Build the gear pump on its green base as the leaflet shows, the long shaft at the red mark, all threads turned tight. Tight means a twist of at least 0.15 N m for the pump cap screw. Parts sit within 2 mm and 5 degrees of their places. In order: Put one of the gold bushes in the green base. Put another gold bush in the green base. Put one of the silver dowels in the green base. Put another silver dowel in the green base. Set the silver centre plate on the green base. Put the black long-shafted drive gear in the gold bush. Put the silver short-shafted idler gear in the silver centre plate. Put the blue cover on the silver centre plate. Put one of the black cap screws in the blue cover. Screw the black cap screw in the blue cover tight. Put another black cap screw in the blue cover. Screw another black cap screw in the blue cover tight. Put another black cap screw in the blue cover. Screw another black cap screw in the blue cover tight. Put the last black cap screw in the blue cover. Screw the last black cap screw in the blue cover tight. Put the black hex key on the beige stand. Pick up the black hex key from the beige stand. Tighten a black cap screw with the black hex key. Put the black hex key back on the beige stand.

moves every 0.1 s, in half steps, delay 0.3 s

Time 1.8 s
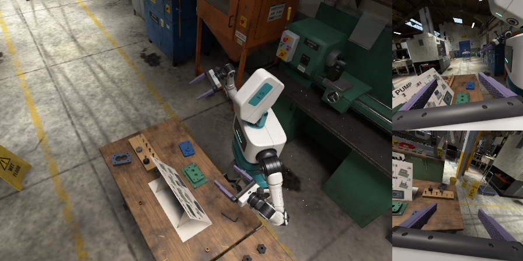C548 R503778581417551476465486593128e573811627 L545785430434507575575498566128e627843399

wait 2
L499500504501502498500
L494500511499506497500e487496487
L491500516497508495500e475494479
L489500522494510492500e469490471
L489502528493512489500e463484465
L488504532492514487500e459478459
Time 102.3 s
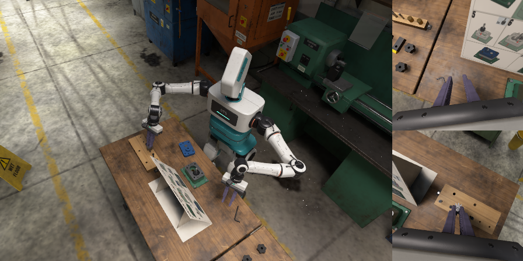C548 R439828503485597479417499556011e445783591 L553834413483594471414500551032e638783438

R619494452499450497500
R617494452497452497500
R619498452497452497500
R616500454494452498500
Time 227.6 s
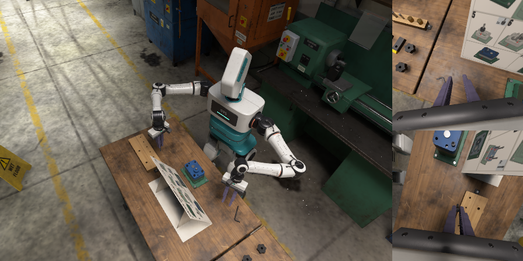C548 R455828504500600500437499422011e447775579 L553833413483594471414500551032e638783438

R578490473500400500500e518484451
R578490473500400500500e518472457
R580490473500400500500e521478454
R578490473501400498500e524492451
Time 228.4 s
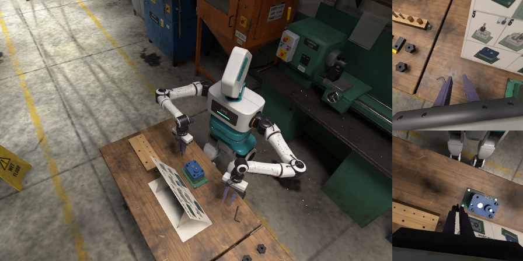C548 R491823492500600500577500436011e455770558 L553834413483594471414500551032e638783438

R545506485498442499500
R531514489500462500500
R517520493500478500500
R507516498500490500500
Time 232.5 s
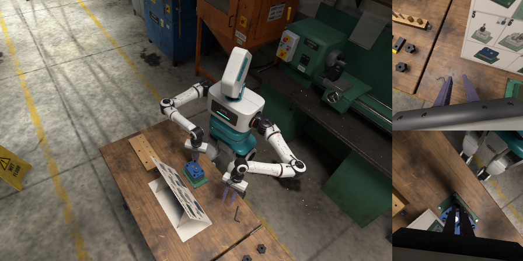C548 R509839485500600500593500464011e463779544 L553834413483594471414500551032e638783438

R498498499500616500500
R498498499500616500500
R498498499499616502500
R498498499499618502500
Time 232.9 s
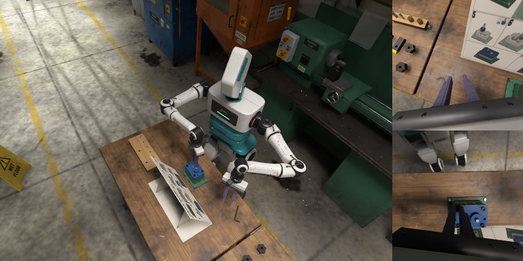C548 R509839485501600500530500405011e463779544 L553834413483594471414500551032e638783438

R497498501500616500500
R497498501500616500500
R497498501500616500500
R497498501502616501500
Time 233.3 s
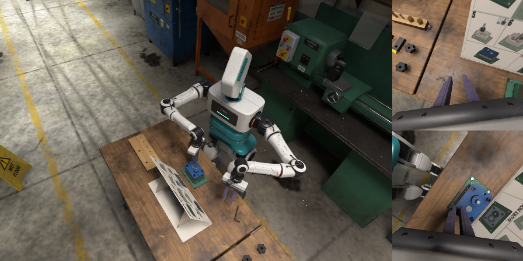C548 R509839485500600500444500417011e463779544 L553834413483594471414500551032e638783438

R499498502502616501500
R499498502502616501500
R499498502500616500500
R499498502500616500500
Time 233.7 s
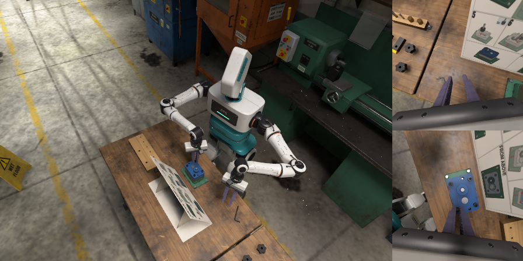C548 R509839485501600500400501492011e463779544 L553834413483594471414500551032e638783438

R499498502502616501500
R499498502502616501500e503490497
R500500500500616500510
R500500500500616500508
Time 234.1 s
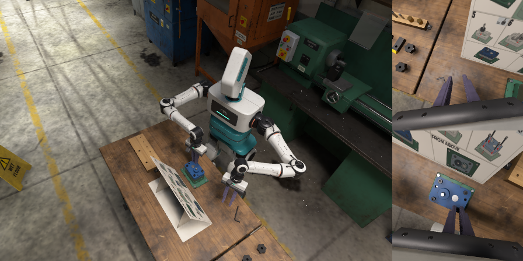C548 R509839485501600500432501573011e463778545 L553834413483594471414500551032e638783438

R500500500500600500500
R500500500500516500500
R500500500500428500500
R500500500500390500500
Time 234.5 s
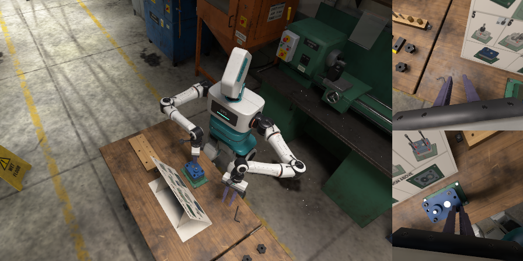C548 R509839485500600500513500599016e463777545 L553834413483594471414500551032e638783438

R502500501500384500500
R502500501500384500500
R500500500500384500500
R500500500499384502500
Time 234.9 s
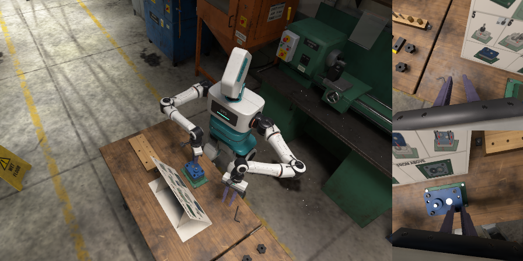C548 R509839485501600500462500593019e463777545 L553834413483594471414500551032e638783438

R500500500499384502500
R500500500500384500500
R500500500500384500500
R500500500500384500500
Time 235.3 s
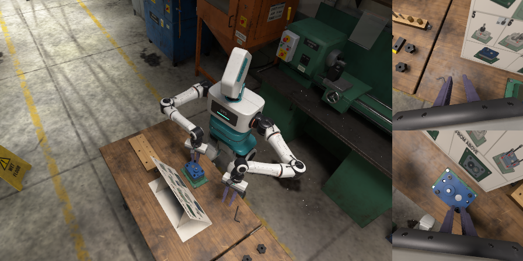C548 R509839485500600500404500529019e463778544 L553834413483594471414500551032e638783438

R500500500500384500500
R500500500500384500500
R500500500500384500500
R500500500500384500500
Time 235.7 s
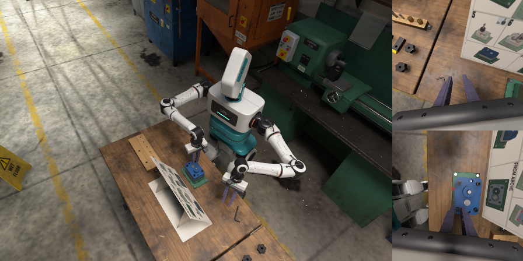C548 R509839485500600500418500443019e463778544 L553834413483594471414500551032e638783438

R500500500500384500500
R500500500500384500500
R500500500500384500500
R500500500500384500500
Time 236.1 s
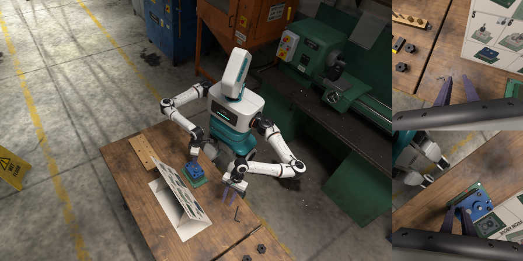C548 R509839485500600500494500400019e463779544 L553834413483594471414500551032e638783438

R500500500500384500500
R500500500500384500500
R500500500500384500489
R500500500500384500500
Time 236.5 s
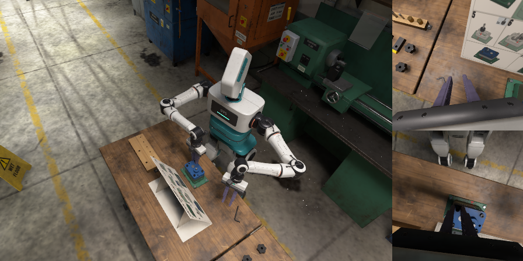C548 R509839485500600500574500433019e463779544 L553834413483594471414500551032e638783438

R500500500499392502500
R500500500499434502500
R500500500500478500500
hold
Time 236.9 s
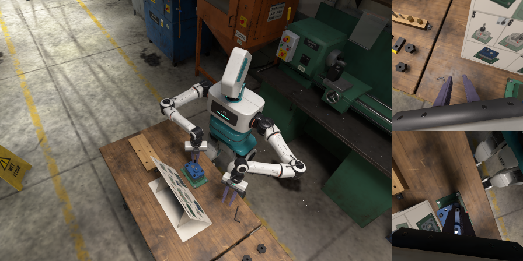C548 R509839485501600500599499515012e463780544 L553834413483594471414500551032e638783438

hold
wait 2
R500500500500550500500
R500500500500600500500
R500500500500614500500
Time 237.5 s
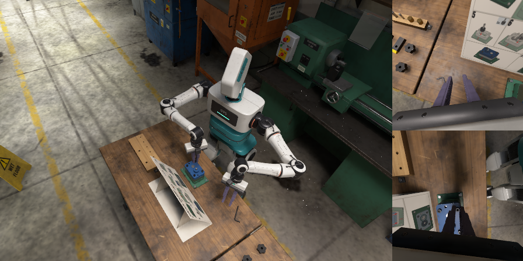C548 R509839485500600500594500534012e463780544 L553834413483594471414500551032e638783438

R500500500500616500500
R500500500500616500500
R498500499500616500500
R498500499500616500500
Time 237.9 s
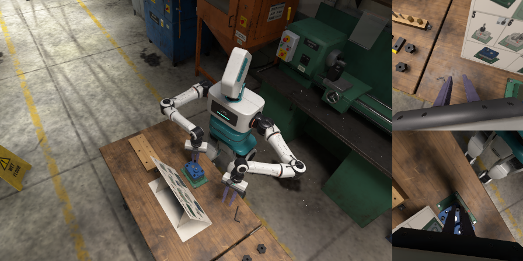C548 R509839485500600500597500475012e463779544 L553834413483594471414500551032e638783438

R498500499500616500500
R498500499500616500500
R498500499500616500500
R498500499500616500500
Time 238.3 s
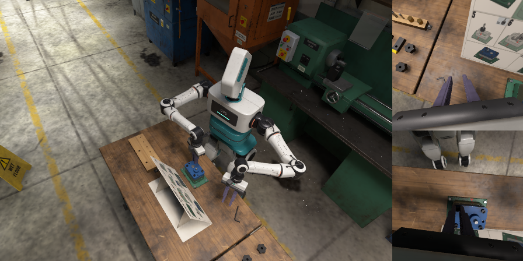C548 R509839485500600500540500409012e463779544 L553834413483594471414500551032e638783438

R498500499500616500500
R500500500500616500500
R500500500500616500500
R500500500500616500500
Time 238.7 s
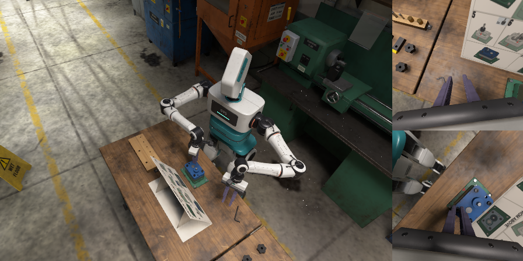C548 R509839485500600500454500411012e463779544 L553834413483594471414500551032e638783438

R500500500500616500500
R500500500500616500500
R500500500500616500500
R500500500500616500500
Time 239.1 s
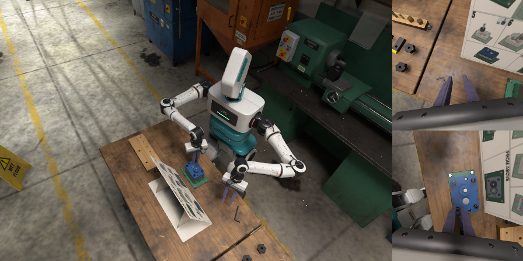C548 R509839485500600500402500481012e463779544 L553834413483594471414500551032e638783438

R500500500500616500500
R500500500500616500500
R500500500500616500510e500492500
R500500500500616500506
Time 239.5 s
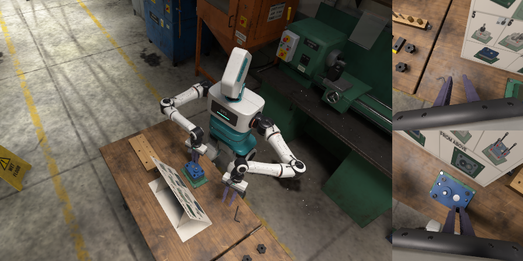C548 R509839485500600500424500565012e463778544 L553834413483594471414500551032e638783438

R500500500500600500500
R500500500500516500500
R500500500500428500500
R500500500500392500500
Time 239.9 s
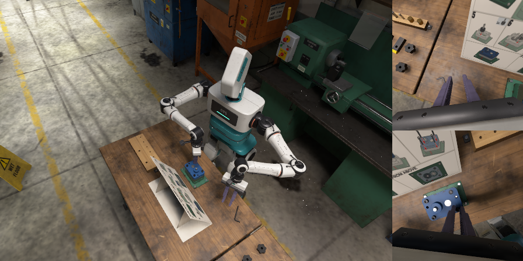C548 R509839485500600500503500600023e463777544 L553833413483594471414500551032e638783438

R500500500500384500500
R500500500500384500500
R500500500500384500500
R500500500500384500500
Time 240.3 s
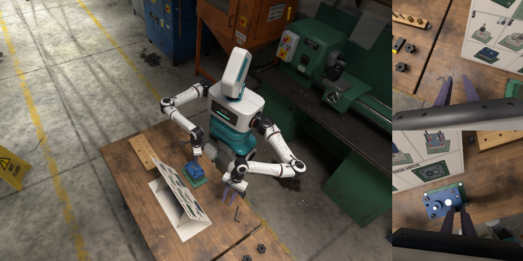C548 R509839485500600500474500596018e463778544 L553834413483594471414500551032e638783438

R500500500500384500500
R500500500500384500500
R500500500500384500500
R500500500500384500500
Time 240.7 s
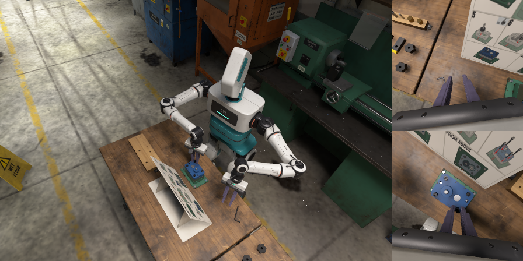C548 R509839485500600500408500539018e463778544 L553834413483594471414500551032e638783438

R500500500500384500500
R500500500500384500500
R500500500500384500500
R500500500500384500500
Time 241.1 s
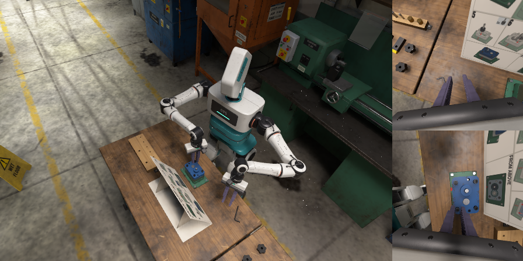C548 R509839485500600500412500453018e463778544 L553834413483594471414500551032e638783438

R500500500500384500500
R500500500500384500500
R500500500500384500500
R500500500500384500500
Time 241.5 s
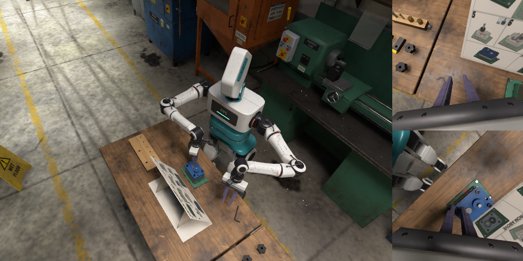C548 R509839485500600500482500402018e463779544 L553834413483594471414500551032e638783438

R500500500500384500500
R500500500500384500500
R500500500500384500490
R500500500500384500500
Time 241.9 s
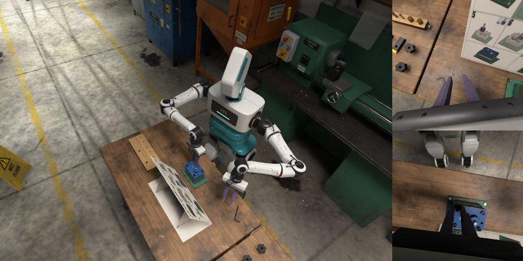C548 R509839485500600500566500425018e463779544 L553834413483594471414500551032e638783438

R500500500499392502500
R500500500499434502500
R500500500500478500500
hold
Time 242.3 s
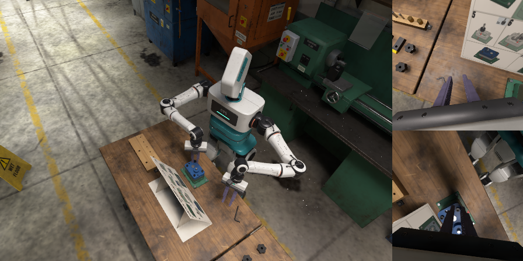C548 R509839485501600500600499504011e463779544 L553834413483594471414500551032e638783438

hold
hold
hold
R500500500500550500500
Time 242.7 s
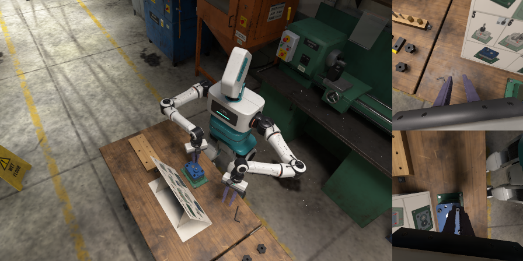C548 R509839485500600500594500533011e463779544 L553834413483594471414500551032e638783438

R500500500500600500500
R500500500500614500500
R500500500500616500500
R500500500500616500500
R500500500500616500500
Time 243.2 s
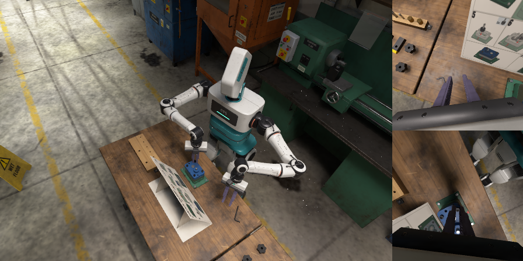C548 R509839485500600500599500485011e463779544 L553834413483594471414500551032e638783438

R500500500500616500500
R500500500500616500500
R500500500501616498500
R500500500501616498500
